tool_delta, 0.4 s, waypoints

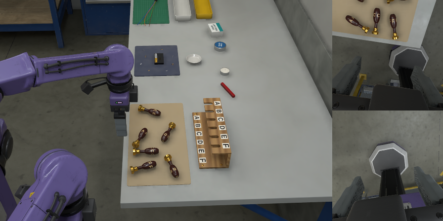R -180 759 430, 0 100 0, 0 0 -100, 94. L -121 802 823, 0 100 0, 0 0 -100, 94. Base. Camera 1867, 0 68 73, 100 0 0

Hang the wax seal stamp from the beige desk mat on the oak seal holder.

R498498499500500500500 L497497499500500500500 B500500502
